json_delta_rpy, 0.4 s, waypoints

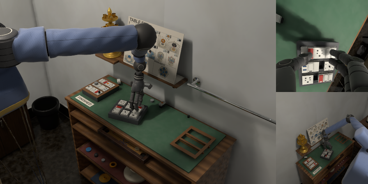R 755 -315 95, -18 -6 -98, -93 -31 19, 52, tips 0 -41 177, 15 33 178, -15 32 178. Base. Camera -388 -1335 1238, 62 55 -56, 66 -75 -1

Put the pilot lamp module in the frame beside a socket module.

{"arm": {"position": {"x": 36.9, "y": -15.9, "z": 12.6}, "rotation": {"roll": 0.5, "pitch": -9.6, "yaw": -25.4}, "grip": 0.28, "thumb": {"thumb_x": 0.0, "thumb_y": 4.8, "thumb_z": -0.1}, "index": {"index_x": 0.0, "index_y": -3.7, "index_z": 0.0}, "middle": {"middle_x": 0.0, "middle_y": -3.6, "middle_z": 0.0}}}
